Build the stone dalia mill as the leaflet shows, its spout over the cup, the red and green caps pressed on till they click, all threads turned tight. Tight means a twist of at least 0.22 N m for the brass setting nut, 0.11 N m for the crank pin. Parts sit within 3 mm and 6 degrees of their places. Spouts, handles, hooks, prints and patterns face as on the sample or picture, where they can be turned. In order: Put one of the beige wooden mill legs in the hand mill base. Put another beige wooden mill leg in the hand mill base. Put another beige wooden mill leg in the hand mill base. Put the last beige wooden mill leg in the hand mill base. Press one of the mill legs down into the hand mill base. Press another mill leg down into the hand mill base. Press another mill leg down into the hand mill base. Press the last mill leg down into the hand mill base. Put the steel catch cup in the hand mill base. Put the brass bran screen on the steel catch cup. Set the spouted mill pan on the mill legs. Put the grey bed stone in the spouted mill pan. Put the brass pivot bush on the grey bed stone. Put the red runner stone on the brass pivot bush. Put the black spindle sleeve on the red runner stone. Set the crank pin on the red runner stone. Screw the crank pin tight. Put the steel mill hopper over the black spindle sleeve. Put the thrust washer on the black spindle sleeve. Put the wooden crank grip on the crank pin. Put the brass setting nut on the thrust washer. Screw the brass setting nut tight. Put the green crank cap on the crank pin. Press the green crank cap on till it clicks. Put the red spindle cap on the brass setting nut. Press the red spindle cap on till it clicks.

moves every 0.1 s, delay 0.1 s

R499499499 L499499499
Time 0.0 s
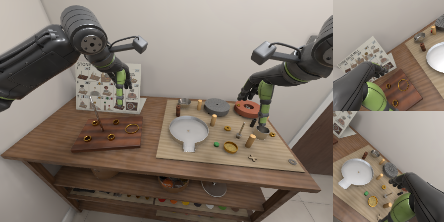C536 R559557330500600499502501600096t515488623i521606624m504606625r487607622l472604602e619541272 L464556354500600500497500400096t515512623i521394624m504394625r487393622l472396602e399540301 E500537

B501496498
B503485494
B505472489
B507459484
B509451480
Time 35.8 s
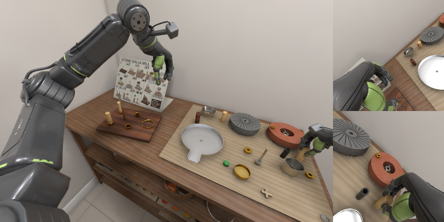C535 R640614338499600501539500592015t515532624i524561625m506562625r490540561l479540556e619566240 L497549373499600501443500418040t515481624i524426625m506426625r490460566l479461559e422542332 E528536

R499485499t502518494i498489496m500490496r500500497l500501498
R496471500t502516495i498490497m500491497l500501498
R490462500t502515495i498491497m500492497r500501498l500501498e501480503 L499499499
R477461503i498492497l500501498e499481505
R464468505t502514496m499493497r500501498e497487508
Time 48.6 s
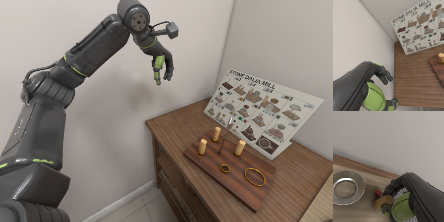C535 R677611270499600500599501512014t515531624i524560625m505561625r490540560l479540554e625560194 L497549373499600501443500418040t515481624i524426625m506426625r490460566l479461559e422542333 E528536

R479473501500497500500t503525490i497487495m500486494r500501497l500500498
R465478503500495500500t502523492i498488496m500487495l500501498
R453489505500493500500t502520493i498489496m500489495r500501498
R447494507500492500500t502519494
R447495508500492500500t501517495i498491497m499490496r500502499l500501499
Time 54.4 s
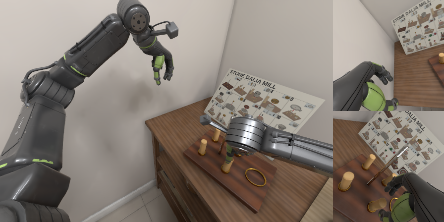C535 R556601325501600501568499573041t515519624i524575625m506575625r490540564l479539558e603554264 L497549373500600501443500418040t515481624i524426625m506426625r490460566l479461559e422542332 E528536

Rl500500501
R501499498
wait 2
Rt499497501i499504501m500496498
Rt499488502i497515502m499483487
Rt499477501i494521501m499470467
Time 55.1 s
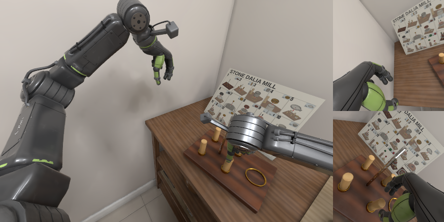C535 R556600325501600501568499573041t515518624i524575626m506574625r490540566l479539559e603553264 L497549373500600501443500418040t515481624i524426625m506426625r490460566l479461559e422542332 E528536

Rt501475499i495525498m500475458
Rt501481497i494517496m501487464
Rm501498485
Rm501499494
Rm500500497
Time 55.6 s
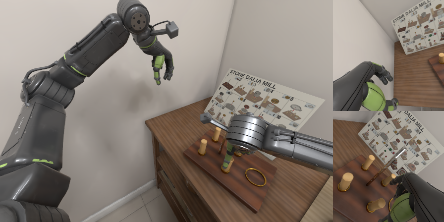C535 R556600325501600501568499573069t515489624i516605624m506543578r490540566l479539559e603553264 L497549373500600501443500418040t515481624i524426625m506426625r490460566l479461559e422542332 E528536

hold
hold
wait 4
R496503497t500503501i500497501
R491508495499500501500
R487516494
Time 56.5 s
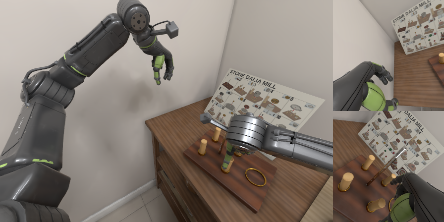C535 R555601325501600501568499573071t515488623i515605624m506543575r490540566l479539559e602554264 L497549373499600501443500418040t515481624i524426625m506426625r490460566l479461559e422542332 E528536

R487522494499500501500
R492522495
R497518497
R500513498
R501510498499500501500
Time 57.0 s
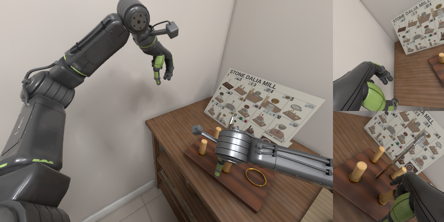C535 R550611322499600499568501573067t515491624i515603624m506543575r490540566l479539559e600560266 L497549373500600501443500418040t515481624i524426625m506426625r490460566l479461559e422542332 E528536

R501513496
R501516496497500501500
R501516496
R501517495497500502500
Re502504498
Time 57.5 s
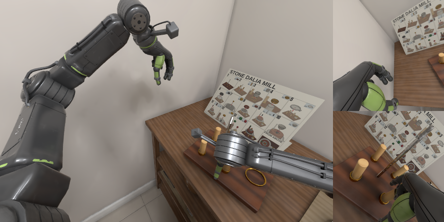C535 R551614323501600500568500573067t515491624i515603624m506544574r490540566l479539559e600562267 L497549373500600501443500418040t515481624i524426625m506426625r490460566l479461559e423542333 E528536

R501516495
R500509497497500502500
R499501498498500502500
R497488500499500502500
R493476503500499502500
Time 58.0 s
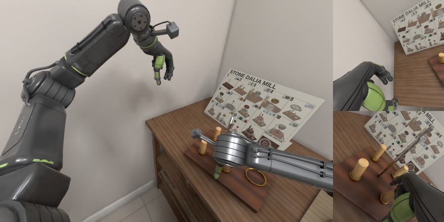C535 R551613323501600499568500573067t515491624i515603624m506544574r490540566l479539559e600561267 L497549373499600501443500418040t515481624i524426625m506426625r490460566l479461559e423542333 E528536

R480469509501496501500
R466472517500493501500
R463478527500491500500
R469485534500491500500e470490518
R481498532500493501500e478496512
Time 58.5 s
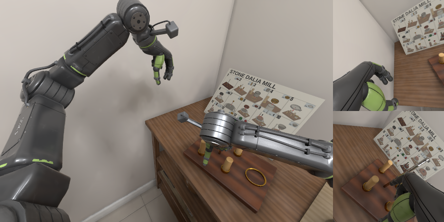C535 R538601331500600499561501579067t515491624i515603624m506544575r490540566l479539559e590555274 L497549373500600501443500418040t515481624i524426625m506426625r490460566l479461559e422542332 E528536

R490512525501495501500
R497523513501497500500
R500525504
R501522499
R501516498
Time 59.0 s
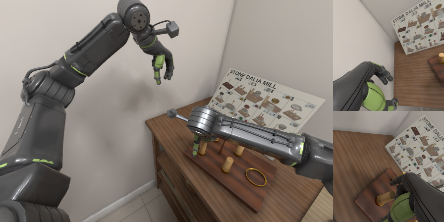C535 R532609342500600499555501584067t515491624i515603624m506543575r490540566l479539559e583559278 L497549373499600501443500418040t515481624i524426625m506426625r490460566l479461559e423542332 E528536

R501512497499500500500
R501512496
R501515496498500501500
R501516496497500501500
R502516496
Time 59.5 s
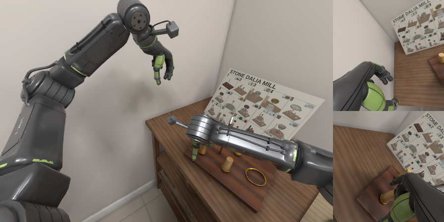C535 R533613343500600499555501584067t515491624i515603624m506544574r490540566l479539559e583561278 L497549373500600501443500418040t515481624i524426625m506426625r490460566l479461559e423542333 E528536

R502517495496500502500
hold
R501515495496501502500
R500508497498501502500e500499500
R500500499499500502500e500498500
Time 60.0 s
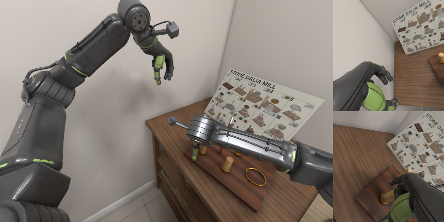C535 R533614343501600500555500584067t515491624i515603624m506544574r490540566l479539559e583561279 L497549373500600501443500418040t515481624i524426625m506426625r490460566l479461559e423542333 E528536

R500494499e500498500
R500489498e499495501
R500490498
hold
R501497498501500500500
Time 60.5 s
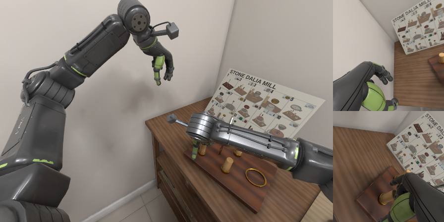C536 R532611342499600499555502584067t515491624i515603624m506543575r490540566l479539559e583559278 L497549373500600501443500418040t515481624i524426625m506426625r490460566l479461559e422542332 E528536

hold
hold
R500499499
hold
R500499498
R501499498
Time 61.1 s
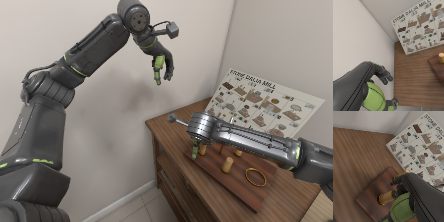C535 R532611342499600499555501584067t515491624i515603624m506543575r490540566l479539559e583559278 L497549373500600501443500418040t515481624i524426625m506426625r490460566l479461559e423542332 E528536

hold
hold
hold
R501493501500499500500
R501487505500497500500
R502482517500492500500
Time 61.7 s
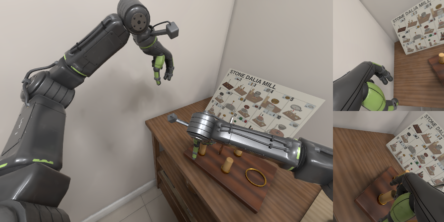C535 R533610342499600499554501584067t515491624i515603624m506543575r490540566l479539559e583559277 L497549373499600501443500418040t515481624i524426625m506426625r490460566l479461559e423542332 E528536

R504480529500486500500
R505479536500482500500
R505479538500481500500
R505478539500481500500
R505477538501481500500
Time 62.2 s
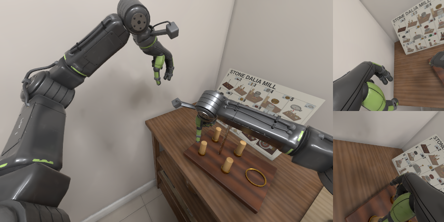C536 R535599360500600498528502596067t515491624i515603624m506543575r490540566l479539559e579554280 L497549373499600501443500418040t515481624i524426625m506426625r490460566l479461559e422542332 E528536

R505480534501481501500
R507484528501482501500e481490506
R510487520501482500500e486489503
R513488512501482500500e492495501
R516494502501481500500e503506500
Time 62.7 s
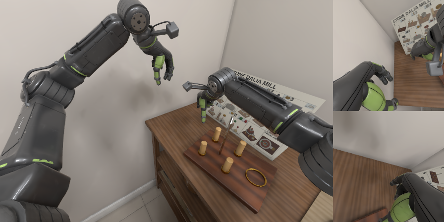C536 R539591376500600498494502600067t515491624i515603624m506543575r490540566l479539559e571550282 L497549373500600501443500418040t515481624i524426625m506426625r490460566l479461559e423542332 E528536

R519499493500481500500
R522504484500482500500
R523507477500482500500
R525510470500482500500
R526512467500482500500
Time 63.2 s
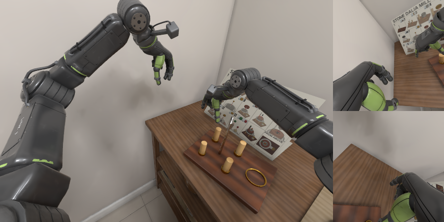C536 R548592371501600499464501593067t515491624i515603624m506543575r490540566l479539559e581555278 L497549372500600501443500418040t515481624i524426625m506426625r490460566l479461559e422542332 E528536

R524517469500483500500
R519522475499486501500
R511529484499492501500
R505535493e504518495
R501530497e500512499
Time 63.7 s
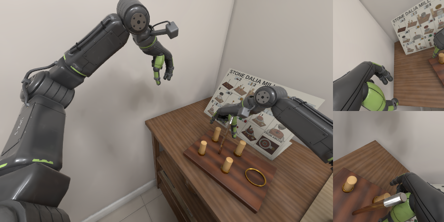C535 R559604357500600499441501580067t515491624i515603624m506543575r490540566l479539559e596567268 L497549373499600501443500418040t515481624i524426625m506426625r490460566l479461559e422542332 E528536

R500520498500500500500
R501513498499500499500
R502512497
R502516496497500499500
R503519496496500499500m500500499
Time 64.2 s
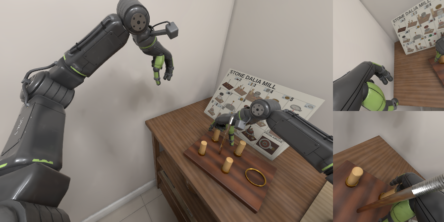C535 R559612358501600500440500580067t515491624i515603624m506544575r490540566l479539559e596569268 L497549373500600501443500418040t515481624i524426625m506426625r490460566l479461559e422542332 E528536

R503521495495500498500
R503521495495500498500
R503523494
R504524494494500498500
R504524494m500499499
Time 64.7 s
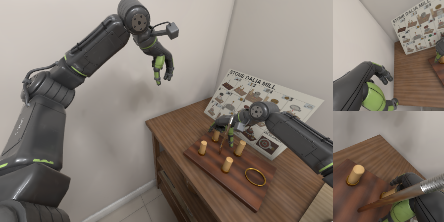C535 R559614359501600500440500580067t515491624i515603624m506544574r490540566l479539559e596571269 L497549373500600501443500418040t515481624i524426625m506426625r490460566l479461559e423542333 E528536

R503523494
R503516496495500499500
R502507498497500499500
R501495499497501499500
R502481498498501500500m500499500
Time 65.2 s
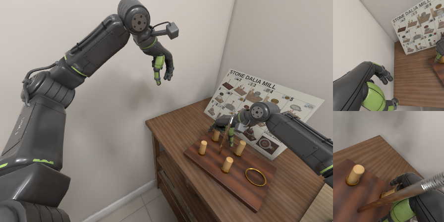C535 R559613358500600501440500580067t515491624i515603624m506544574r490540566l479539559e596571268 L497549373500600501443500418040t515481624i524426625m506426625r490460566l479461559e423542333 E528536

R506463495
R512455488e510476497
R524462479m500501500e520481485
R535477471
R537493465
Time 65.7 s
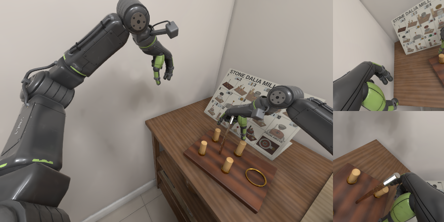C535 R567597352501600500441501580067t515491624i515603624m506543574r490540566l479539559e602563264 L497549373500600501443500418040t515481624i524426625m506426625r490460566l479461559e422542332 E528536

R530508463
R518520470
R508527480
R502529491
R500526497e500510497
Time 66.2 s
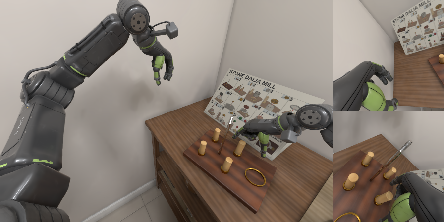C535 R577605337500600499440501580067t515491624i515603624m506544574r490540566l479539559e613568249 L497549373499600501443500418040t515481624i524426625m506426625r490460566l479461559e422542332 E528536

R500520499499500500500
R500514498
R500512497499500499500
R501516495497500499500
R502518495496500499500m500499500
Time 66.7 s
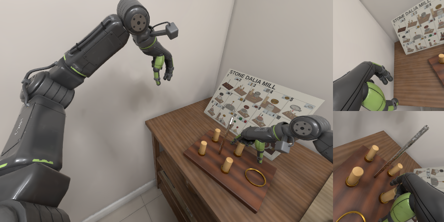C535 R577613337500600500440501580067t515491624i515603624m506544574r490540566l479539559e614572248 L497549373500600501443500418040t515481624i524426625m506426625r490460566l479461559e422542333 E528536

R502520495495500499500
R502521494
R502524493494499498500
R503525492493499498500
R503526493
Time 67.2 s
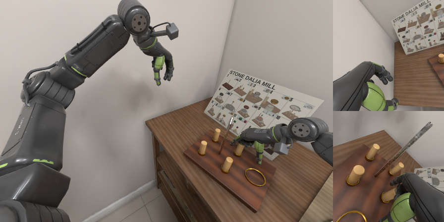C535 R578614338501600500440500580067t515491624i515603624m506544575r490540566l479539559e614573249 L497549373500600501443500418040t515481624i524426625m506426625r490460566l479461559e423542333 E528536

R502524493m500499499
R502520494494500499500
R501511497496500499500
R501503499497500499500
R500496499498500499500
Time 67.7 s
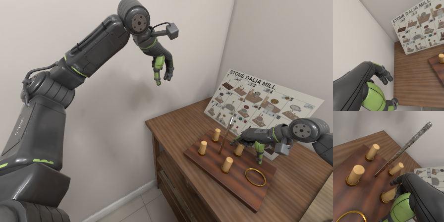C535 R578614338500600501440499580067t515491624i515603624m506543574r490540566l479539559e614573248 L497550373500600501443500418040t515481624i524426625m506426625r490460566l479461559e423542333 E528536

R500491499
R500490499
hold
hold
Rm500501501
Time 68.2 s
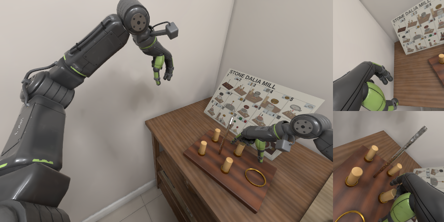C535 R577611337501600499440501580067t515491624i515603624m506543574r490540566l479539559e613572248 L497549373500600501443500418040t515481624i524426625m506426625r490460566l479461559e422542332 E528536

R500498499
R500494498
R501487498
R506477496
R514471492e506484496
R526475486
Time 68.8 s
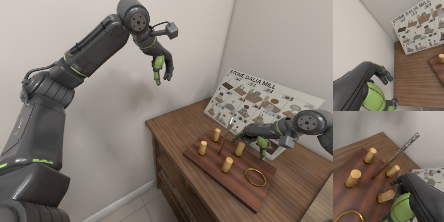C535 R578606337501600499440501580067t515491624i515603624m506544575r490540566l479539559e614570248 L497550373499600501443500418040t515481624i524426625m506426625r490460566l479461559e422542332 E528536

R537482480
R543488478500500501500
R544491478
R544493478
R543495479
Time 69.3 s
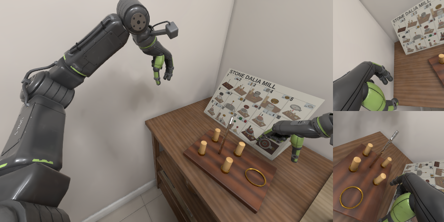C535 R599597326500600499440501580067t515491624i515603624m506544575r490540566l479539559e621565235 L497549373499600501443500418040t515481624i524426625m506426625r490460566l479461559e422542332 E528536

R543501480e507496483
R542508483
R539513487
R532516491
R522513493
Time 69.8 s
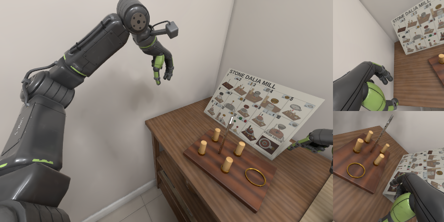C535 R620599318500600499440500580067t515491624i515603624m506544575r490540566l479539559e623565229 L497549373499600501443500418040t515481624i524426625m506426625r490460566l479461559e422542332 E528536

R513507496
R506503498
hold
hold
hold
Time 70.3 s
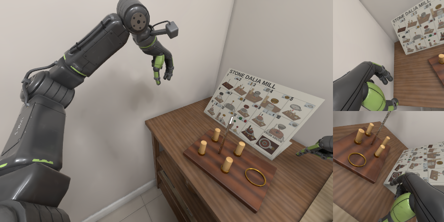C535 R627603316500600499440501580067t515491624i515603624m506544575r490540566l479539559e623567228 L497549373499600501443500418040t515481624i524426625m506426625r490460566l479461559e422542332 E528536

hold
B500500499
B498500492
B495501480
B492502465
R499498497 B489503452
B487504440
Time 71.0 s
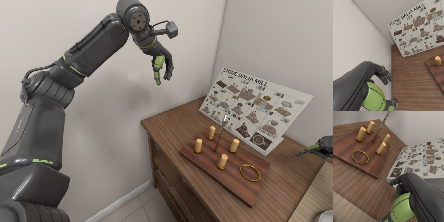C536 R626603316500600499440501580067t515491624i515603624m506544575r490540566l479539559e622566224 L497549373500600501443500418040t515481624i524426625m506426625r490460566l479461559e423542333 E528536

B485504432
B484505428
B484505427
B484505428
B485504432
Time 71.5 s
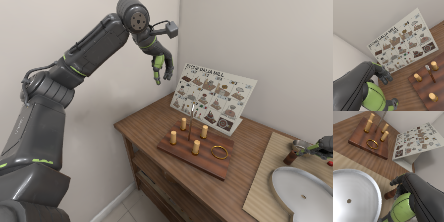C535 R626603316500600499440501580067t515491624i515603624m506544575r490540566l479539559e623567228 L497549373499600501443500418040t515481624i524426625m506426625r490460566l479461559e422542332 E528536

B487504440
B489503450
B492502463
B495501477
hold
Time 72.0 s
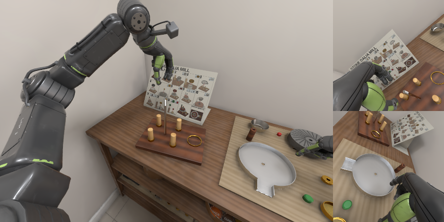C535 R627603316500600499440501580067t515491624i515603624m506544575r490540566l479539559e623567229 L497549373499600501443500418040t515481624i524426625m506426625r490460566l479461559e422542333 E528536

hold
B500500500
Ri501500500m500500501
Rt500499500i503501500m499501513
Rt500498499i506502500m499511534
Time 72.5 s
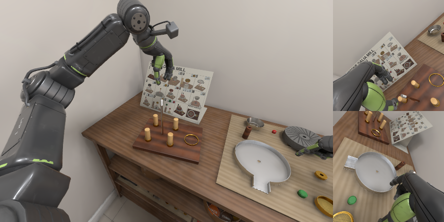C535 R626603316500600499440501580067t515491624i515603625m506544575r490540566l479539559e623567228 L497549373499600501443500418040t515481624i524426625m506426625r490460566l479461559e422542332 E528536

Rt500497499i507503500m499541546
Ri506502500m501555536
Ri503501500m501550517
Rm501528502
hold
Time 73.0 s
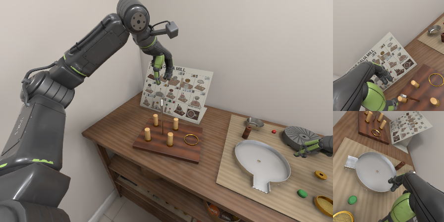C535 R626603316500600499440501580096t515488623i524606624m506595626r490540566l479539559e623567228 L497549373499600501443500418040t515481624i524426625m506426625r490460566l479461559e422542332 E528536

Rm500504499
hold
Rt500502500i500499500m500498500
R503499498500503500500t500506501i500495501m500494500
R507499496500508500500i500494501
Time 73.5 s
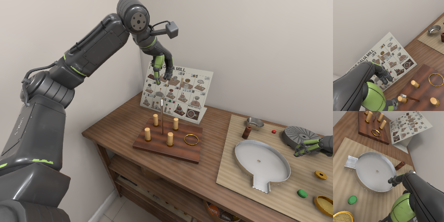C535 R627603316500600499442501581096t515490623i524604625m506604625r490540566l479539559e623567228 L497549373499600501443500418040t515481624i524426625m506426625r490460566l479461559e422542332 E528536

R512499494501513500500t500507502i500496501m500498501
R516499492501516500500t500502500i500498500m500498500
R518499491500518500500
R519499491500519500500t500499500
R519499492500519500500
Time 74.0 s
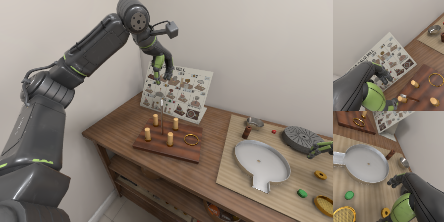C535 R636603312500600499468501595089t515495624i524599625m506599625r490540566l479539559e625566220 L497549373499600501443500418040t515481624i524426625m506426625r490460566l479461559e422542332 E528536

R518499492500519500500
R518499492501519500500
R518500491501519500500
R518500491500519500500
R518499491500519499500
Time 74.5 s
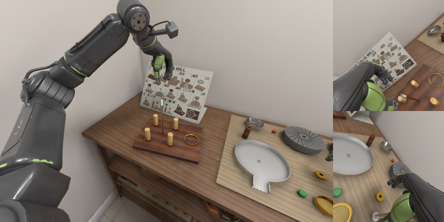C535 R645604308499600500500500600089t515495625i524599625m506599625r490540566l479539559e625566214 L497549373499600501443500418040t515481624i524426625m506426625r490460566l479461559e422542332 E528536

R518498492500519499500
R519498492500519500500e501494494
R518499492500519500500
R518499492500519499500
R518499492500519499500
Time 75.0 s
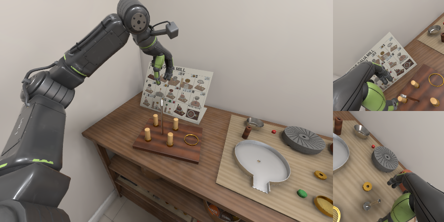C535 R656604304500600500538500592089t515495625i524599625m506599625r490540566l479539559e626564209 L497549373499600501443500418040t515481624i524426625m506426625r490460566l479461559e422542333 E528536

R518499492501519500500
R518499491501518500500
R517499491500518500500
R518499492500519500500
R518499492500519499500
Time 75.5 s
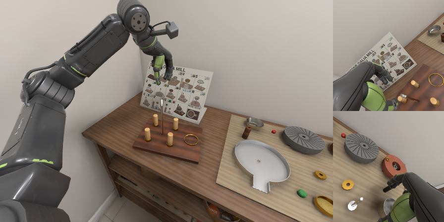C535 R666604299499600501568500574089t515495625i524599625m506599625r490540566l479539559e626564208 L497549373499600501443500418040t515481624i524426625m506426625r490460566l479461559e422542333 E528536

R517500492500519499500
R516500493500519500500
R514505493500517500500
R512511494500513499500
R508515496500508499500
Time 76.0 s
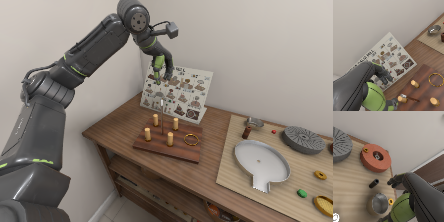C535 R674606296500600501587500550089t515495625i524599625m506599625r490540566l479539559e626564211 L497549373499600501443500418040t515481624i524426625m506426625r490460566l479461559e422542332 E528536

R503515498500503500500
R500510499
R499504499
hold
hold
